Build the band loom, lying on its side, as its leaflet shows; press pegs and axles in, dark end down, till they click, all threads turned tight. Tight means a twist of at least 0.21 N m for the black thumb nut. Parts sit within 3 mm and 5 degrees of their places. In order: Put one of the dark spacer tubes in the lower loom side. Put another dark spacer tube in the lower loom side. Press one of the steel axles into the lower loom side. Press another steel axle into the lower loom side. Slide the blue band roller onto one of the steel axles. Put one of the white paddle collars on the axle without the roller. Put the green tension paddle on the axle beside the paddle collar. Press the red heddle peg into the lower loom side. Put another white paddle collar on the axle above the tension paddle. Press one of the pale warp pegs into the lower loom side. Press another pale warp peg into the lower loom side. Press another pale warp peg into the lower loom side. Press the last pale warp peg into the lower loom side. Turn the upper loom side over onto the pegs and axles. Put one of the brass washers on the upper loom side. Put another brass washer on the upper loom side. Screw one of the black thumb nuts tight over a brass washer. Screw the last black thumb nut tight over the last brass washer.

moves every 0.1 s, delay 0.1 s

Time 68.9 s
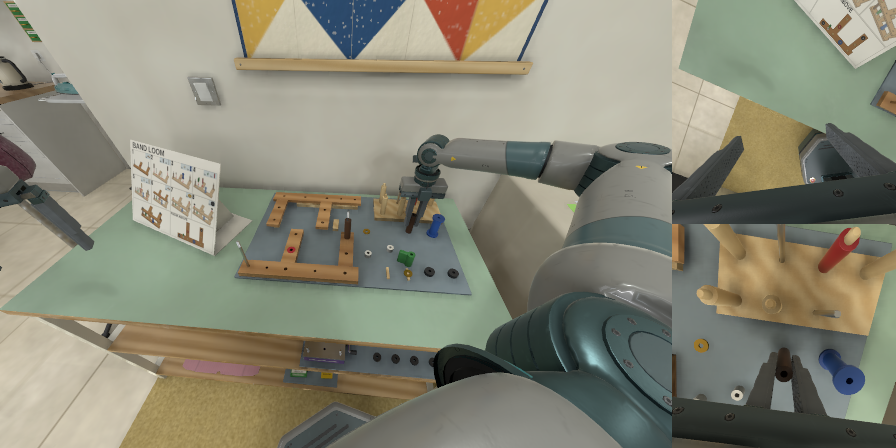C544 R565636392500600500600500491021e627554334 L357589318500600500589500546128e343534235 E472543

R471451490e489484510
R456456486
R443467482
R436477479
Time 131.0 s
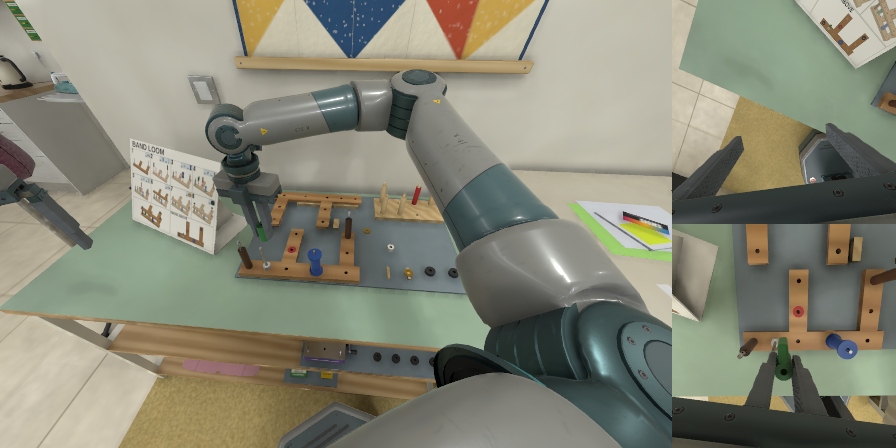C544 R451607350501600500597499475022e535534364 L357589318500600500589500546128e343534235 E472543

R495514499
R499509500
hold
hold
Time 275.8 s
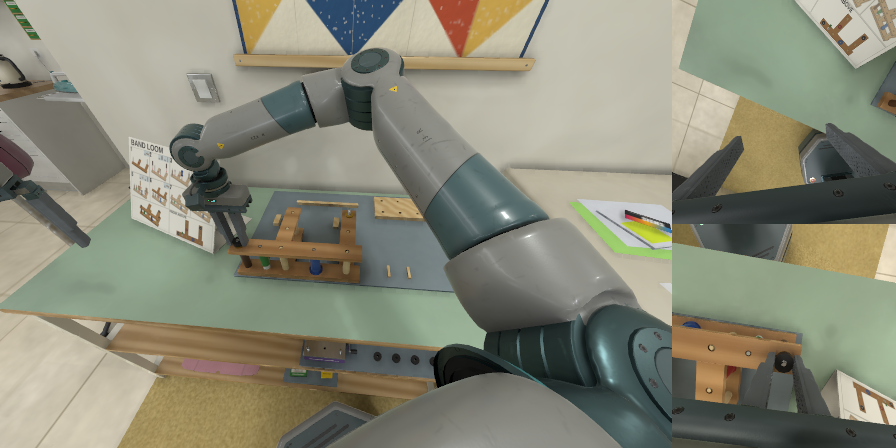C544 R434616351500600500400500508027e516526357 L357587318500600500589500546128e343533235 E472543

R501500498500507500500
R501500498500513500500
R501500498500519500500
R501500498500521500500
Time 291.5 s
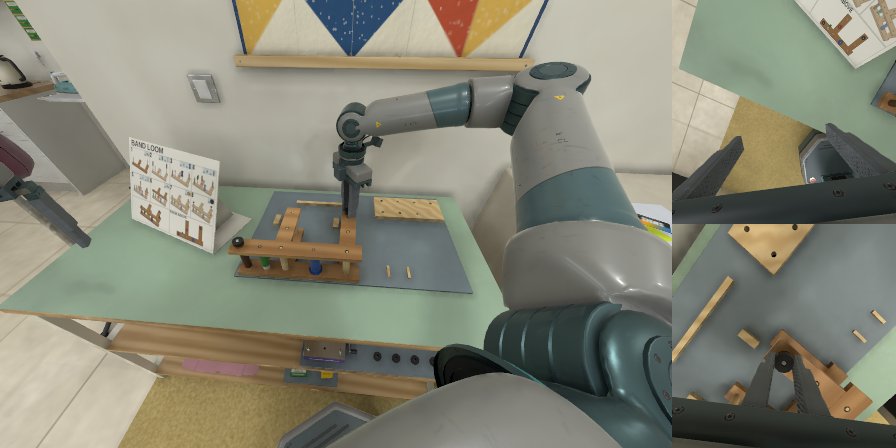C544 R510615382500600500527500404027e589529357 L357587318500600500589500546128e343533235 E472543

R501502499500575500500e497493499
R501502499500575500500
R501502499500576500500e497489498
R501502499500576500500
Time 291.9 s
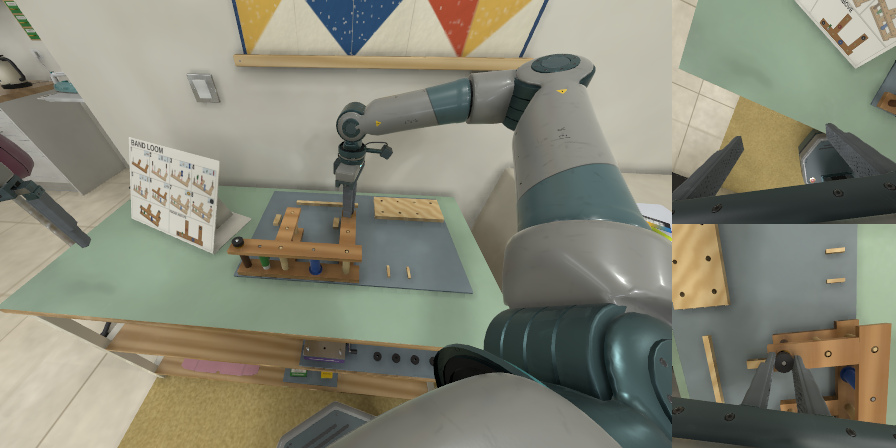C544 R510615382500600500449500414027e588527356 L357587318500600500589500546128e343533235 E472543

R501502499500575500500
R501502499500575500500e496492499
R501502499500575500500
R501502498500575500500e495489498
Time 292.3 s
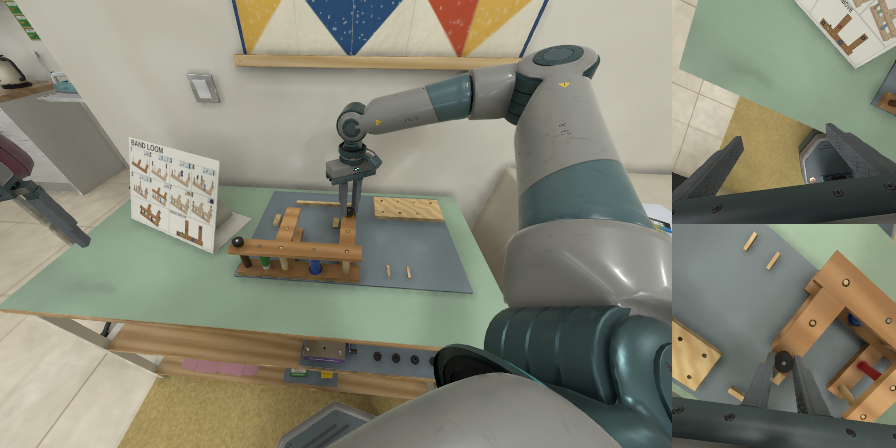C544 R510615382500600500405500467027e588525356 L357587318500600500589500546128e343533235 E472543

R501502498500575500500
R501502498500575500500
R501502498500575500500e494488498
R501502498500575500500
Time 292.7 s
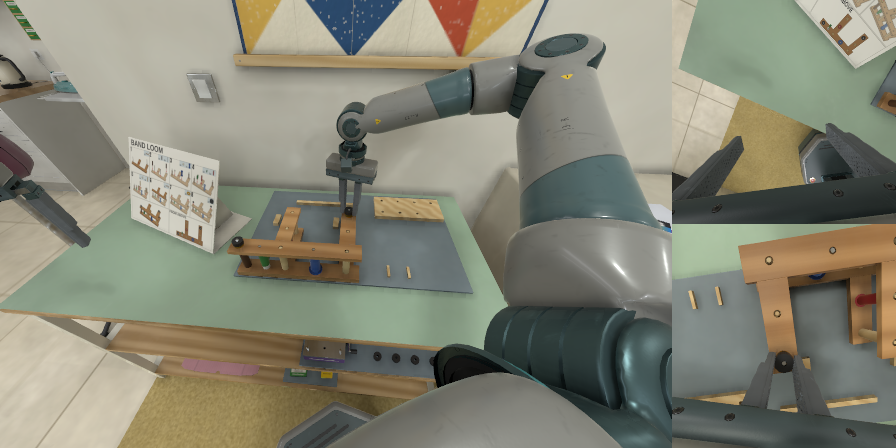C544 R510615382500600500411500546027e587522355 L357587318500600500589500546128e343533235 E472543

R501502499500571500500
R500502499500552500500
R500502499500531500500
hold
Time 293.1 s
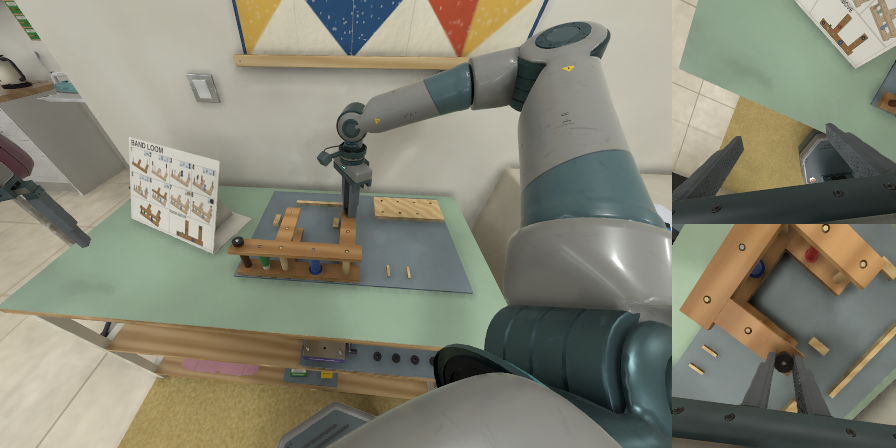C544 R510615382500600500464500593027e585518355 L357587318500600500589500546128e343533235 E472543

hold
hold
hold
R500501499
hold
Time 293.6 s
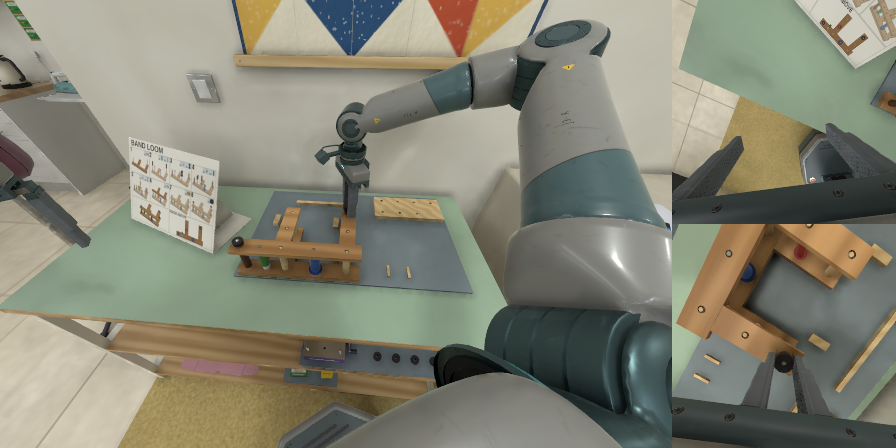C544 R510615382500600500468500595027e585518354 L357587318500600500589500546128e343533235 E472543

hold
hold
R500500499500500500500
hold
hold
hold
R500500499500500500515
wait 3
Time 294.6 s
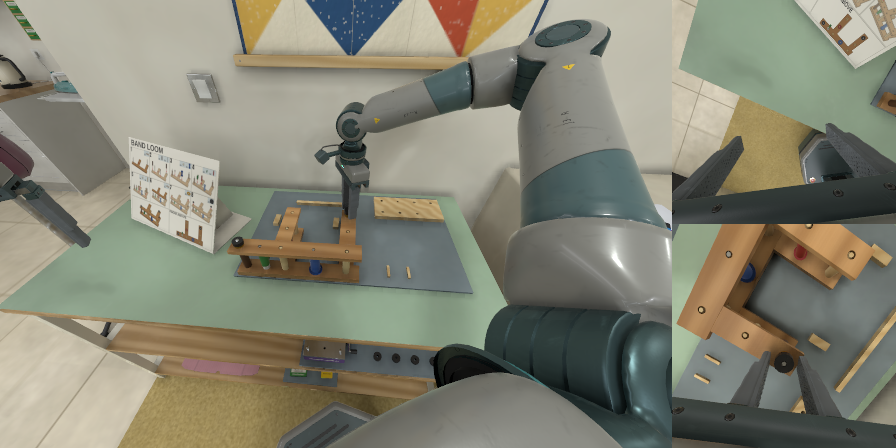C544 R510615382500600500468500595042e585518354 L357587318500600500589500546128e343533235 E472543

hold
R501501499500485500500e506514503
R501502499500464500500e512529506
R501502499500444500500
R501502500500432500500
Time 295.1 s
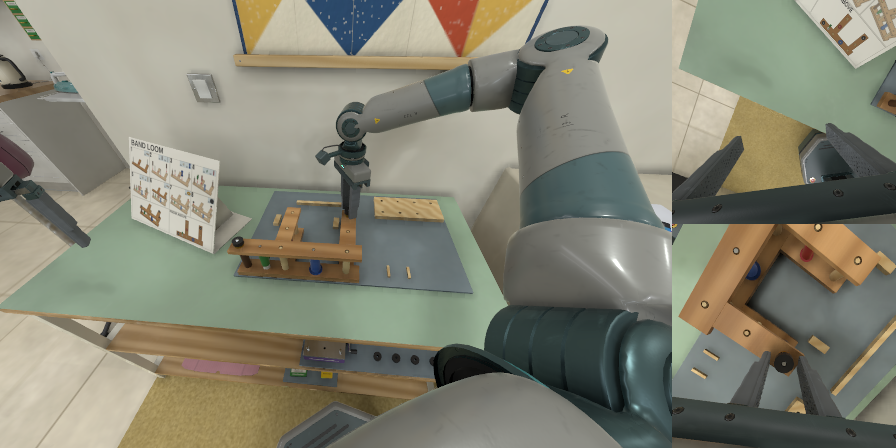C544 R510615382500600500456500590042e586521355 L357587318500600500589500546128e343533235 E472543

R501501500500428500500
R500500499500426500500
R500500499500426500500e503508501
R501500499500425500500
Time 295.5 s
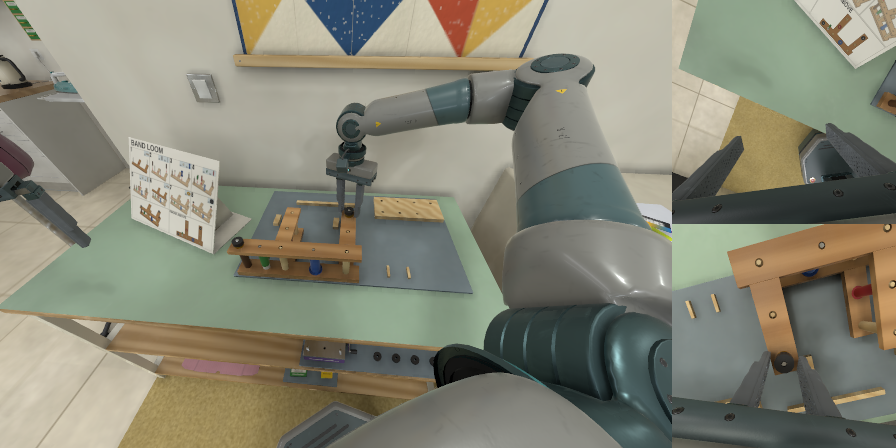C544 R510615382500600500404500527042e589529357 L357587318500600500589500546128e343533235 E472543

R501501499500425501500
R500501499500425501500e502506501
R501501499500426500500
R500500499500426500500
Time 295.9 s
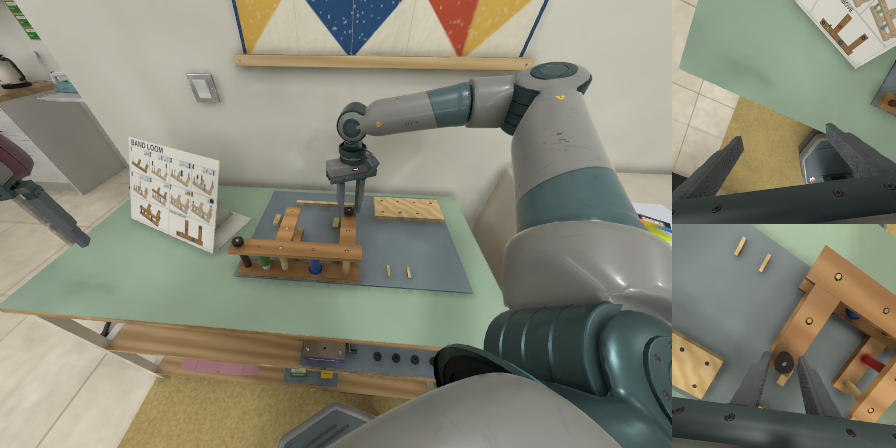C544 R510615382500600500409500458042e589531357 L357587318500600500589500546128e343533235 E472543

R500500499500425500500
R500500499500425500500e501506501
R501501499500425500500
R501501499500426500500e502503500
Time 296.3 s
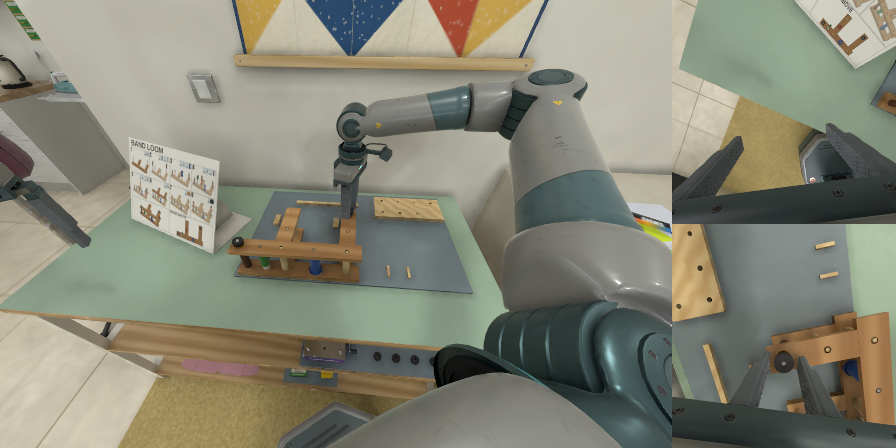C544 R510615382500600500467500405042e590533357 L357587318500600500589500546128e343533235 E472543

R500501499500426500500
R500500499500425500500
R500501499500425500500e501505501
R501500499500425500500
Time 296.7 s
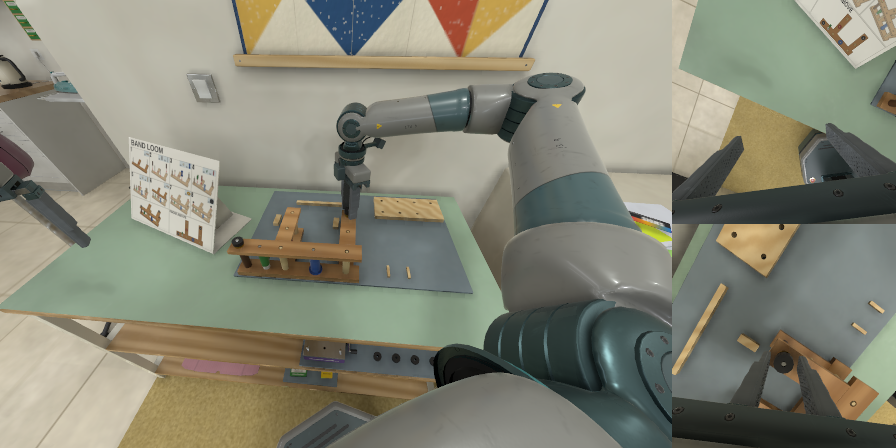C544 R510615382500600500545500411042e590534357 L357587318500600500589500546128e343533235 E472543

R501501499500426500500
R501500499500426500500e499504501
R500501500500425500500
R500501500500425500500
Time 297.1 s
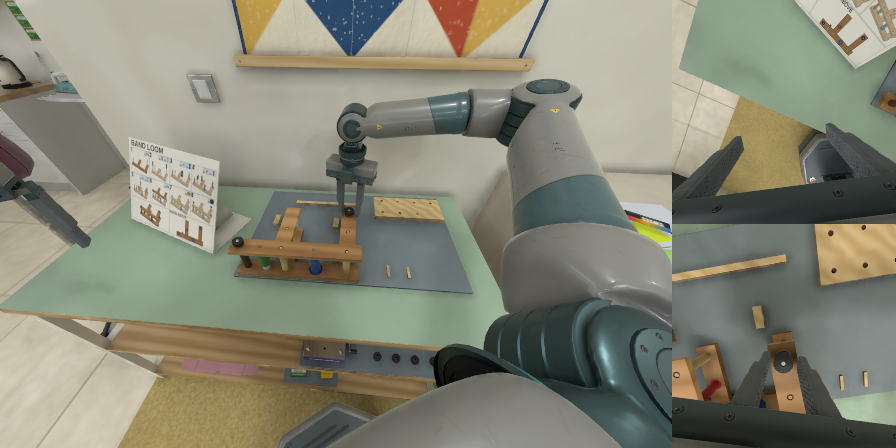C544 R510615382500600500596500471042e591537357 L357587318500600500589500546128e343533235 E472543

R500501499500425500500e499504501
R500500499500426500500
R501500499500440500500
R501500499500461500500
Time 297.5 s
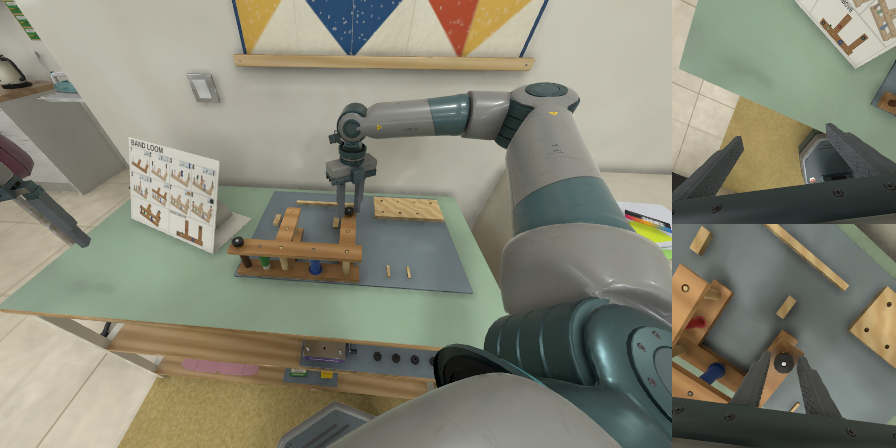C544 R510615382500600500587500549042e591538358 L357587318500600500589500546128e343533235 E472543

hold
R500501499501493500460
R500500499501498500460
R500500499500500500471
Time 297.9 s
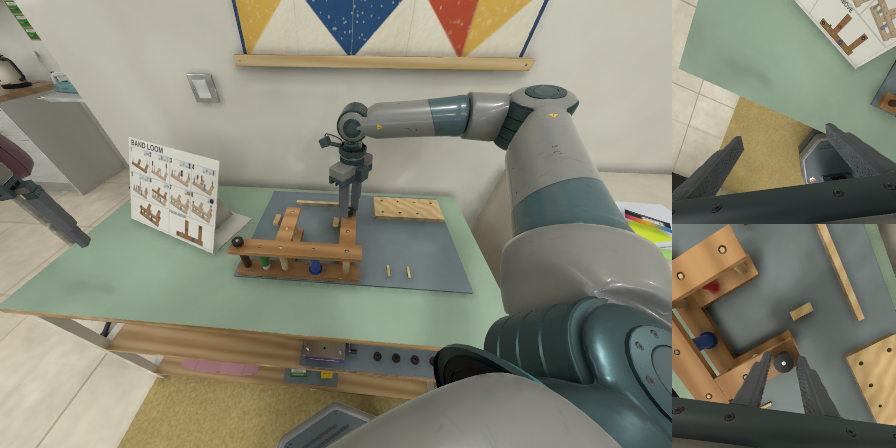C544 R510615382500600500566500575029e591539358 L357587318500600500589500546128e343533235 E472543

R500500499500500500500
hold
R500500499500514500500
R500501499500536500500e498495500
